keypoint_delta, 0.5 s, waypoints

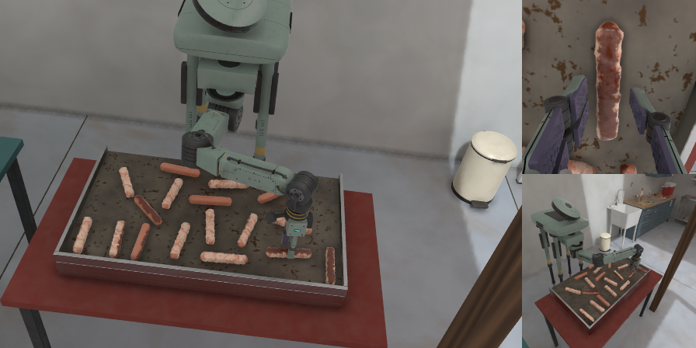R 196 1237 1034, 0 100 0, 3 0 -100, 42. Base. Camera 1284, 6 68 73, 100 -9 0

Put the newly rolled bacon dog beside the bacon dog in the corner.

R499523500502499483500499515 B500500500
